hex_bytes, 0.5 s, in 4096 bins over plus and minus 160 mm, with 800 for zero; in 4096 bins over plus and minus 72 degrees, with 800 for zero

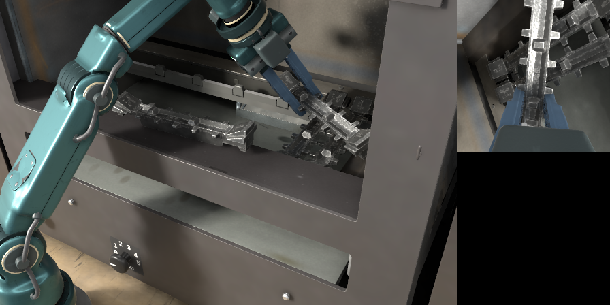R 99 368 654, 56 82 13, -74 56 -37, 22. Camera 489, -2 57 82, 100 3 0

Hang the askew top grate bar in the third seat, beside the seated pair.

80480F78A80B7D6580FF8
